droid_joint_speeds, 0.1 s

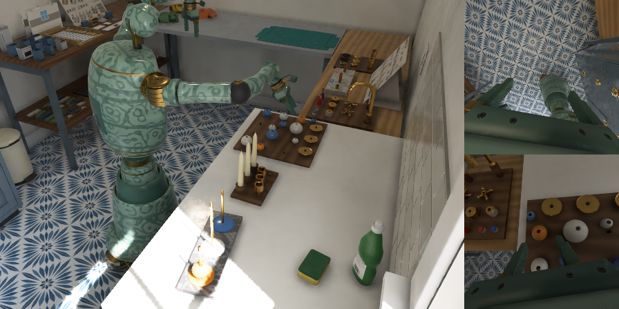R joints 105 44 -100 80 -150 96 55, 658 -380 87, 42 -41 -81, -69 -73 1, 56. L joints 144 48 -113 89 164 -128 84, 482 306 279, 0 0 -100, 0 -100 0, 110. Torso joints 295. Base. Camera -390 -1567 945, 42 69 -59, 86 -51 1

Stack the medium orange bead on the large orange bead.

[-0.26, -0.12, 0.07, -0.42, 0.04, -0.35, -0.02, 0.49, 0.01, 0.00, 0.00, 0.01, 0.00, 0.00, 0.01, 0.00, 0.000, 0.000, 0.000, 0.00]
